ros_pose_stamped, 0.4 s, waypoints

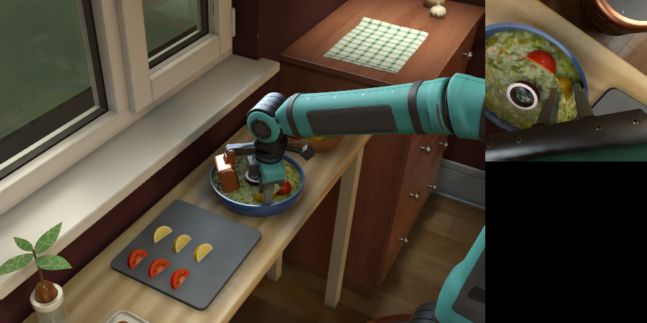R 510 47 53, 10 -7 -99, -82 56 -12, 25. Camera -127 819 885, 54 -59 -60, -73 -68 0
pose: {position: {x: 0.5100, y: 0.0468, z: 0.0526}, orientation: {x: -0.465, y: 0.883, z: -0.052, w: 0.028}}
gripper: {position: 0.0254}

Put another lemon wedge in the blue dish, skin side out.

pose: {position: {x: 0.5103, y: 0.0631, z: 0.0836}, orientation: {x: -0.491, y: 0.870, z: -0.043, w: 0.025}}
gripper: {position: 0.0316}
